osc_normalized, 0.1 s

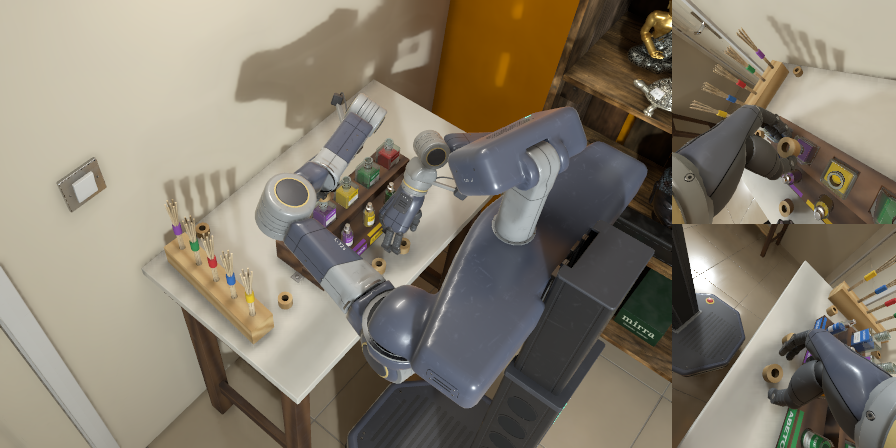R 312 -156 47, 0 -14 -99, 1 99 -14, 56, tips 15 12 124, 24 82 126, 7 82 125, -10 41 66, -22 39 60. L 483 -68 164, -7 -12 -99, -50 -85 14, 26, tips 16 -25 124, 24 -66 126, 6 -66 125, -10 -43 56, -22 -42 51. Base. Camera -169 692 1382, 38 -47 -80, -77 -64 1

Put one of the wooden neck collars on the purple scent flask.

[0.000, 0.000, 0.000, 0.000, 0.000, 0.000, -0.16, 0.000, 0.000, 0.000, 0.000, 0.000, 0.000, 0.000, 0.000, 0.000, 0.000, 0.000, 0.000, 0.000, 0.000, 0.000, 0.000, 0.003, -0.008, 0.006, -0.019, 0.000, 0.77, 0.000, 0.000, 0.000, 0.000, 0.000, 0.000, 0.000, 0.000, 0.000, 0.000, 0.000, 0.000, 0.000, 0.000, 0.000, 0.000, 0.000, 0.000]
